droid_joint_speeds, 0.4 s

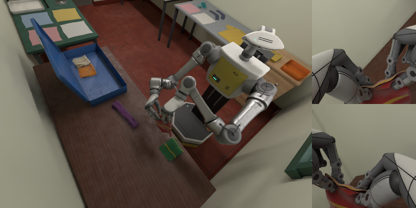R joints 31 13 -9 114 46 -62 53, 686 -36 1029, 8 91 -40, 98 1 20, 0, tips 16 38 136, 26 53 135, 9 54 137, -11 47 60. L joints 77 24 -59 105 28 -115 69, 677 14 1073, 20 31 -93, -98 -1 -21, 0, tips 17 -40 135, 26 -54 136, 8 -55 136, -11 -47 60. Torso joints 677. Base. Camera 1008 195 1776, -41 -35 -84, -79 60 14

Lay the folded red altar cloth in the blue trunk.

[0.00, 0.00, 0.00, 0.00, 0.00, 0.00, 0.00, 0.68, -0.014, -0.094, 0.016, 0.010, 0.086, 0.013, 0.003, 0.081, 0.012, 0.000, -0.011, 0.024, 0.00, 0.00, 0.00, 0.00, 0.00, 0.00, 0.00, 1.00, 0.000, 0.000, 0.000, 0.000, 0.000, 0.000, 0.000, 0.000, 0.000, 0.000, 0.000, 0.000, 0.000, 0.000, 0.000, 0.000]
